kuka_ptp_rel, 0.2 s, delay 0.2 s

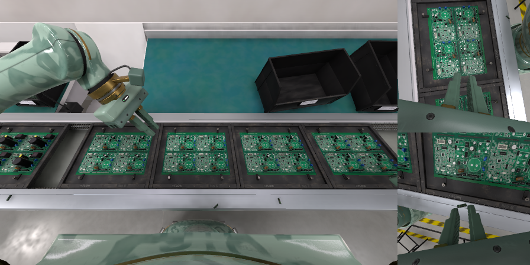R joints 92 113 -86 109 137 -103 7, 298 -540 130, -7 23 -97, 32 -92 -24, 15. L joints 91 53 -68 126 134 -97 -8, 419 131 191, -13 -43 -89, -95 32 -2, 12. Torso joints 179. Base. Head 0 57. Camera 211 0 496, 54 0 -84, 0 -100 0

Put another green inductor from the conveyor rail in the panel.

R: PTP_REL {A1 0.40, A2 -4.45, A3 1.07, A4 5.91, A5 1.80, A6 2.08, A7 2.22}
R: GRIP(5.9)
L: PTP_REL {A1 -4.55, A2 -4.29, A3 5.01, A4 -2.25, A5 0.00, A6 0.66, A7 -18.37}
SET_torso({t1 -2.9})
